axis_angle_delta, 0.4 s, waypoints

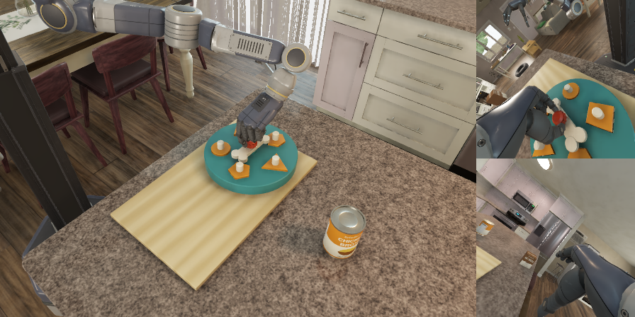R 484 -101 238, 65 17 -74, 72 19 67, 96, tips 15 -12 123, 21 106 124, 4 106 125, -13 107 122, -28 104 102. L 536 451 86, 0 -1 -100, 6 100 -1, 14, tips 16 -27 124, 15 -67 125, 7 -45 62, -10 -43 56, -22 -42 51. Base. Camera 1063 -6 720, -55 43 -71, 62 79 0

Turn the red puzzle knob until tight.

right position: 0.0 0.0 0.0; ring: 0.0 0.0 0.0
left position: 0.0 0.0 0.2; rotation: 0.47 0.33 0.82 1.0; gripper: 2.0; thumb: 0.0 0.5 0.0; index: 0.0 -0.5 0.0; middle: 0.0 0.0 0.0; ring: 0.0 0.1 0.0; little: 0.1 0.0 0.0
base: 0.0 0.1 0.0
